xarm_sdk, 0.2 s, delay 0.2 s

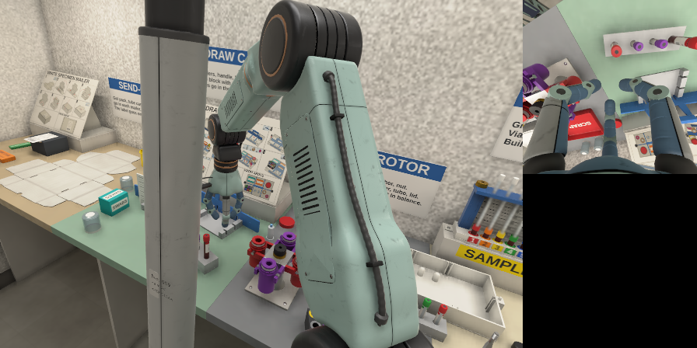R 329 396 1009, 1 0 -100, 80 60 0, 32, tips 0 -23 147, 21 12 146, -21 12 147. Base. Camera -225 36 1474, 81 38 -44, 46 -88 8
arm.set_servo_cartesian([329.4, 395.8, 1009.0, 179.8, 0.2, 127.2])
arm.set_gripper_position(192)
arm.move_thumb(0.0, -23.4, 146.6)
arm.move_index(20.9, 12.0, 146.4)
arm.move_middle(-21.1, 12.4, 146.6)
base.move(0.0, 0.0, 0.0)

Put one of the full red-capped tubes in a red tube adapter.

arm.set_servo_cartesian([329.2, 489.7, 1008.2, 179.7, 0.0, 125.5])
arm.set_gripper_position(120)
arm.move_thumb(0.0, -19.6, 145.0)
arm.move_index(17.0, 10.0, 144.4)
arm.move_middle(-15.9, 9.6, 144.5)
base.move(0.0, 0.1, 0.0)
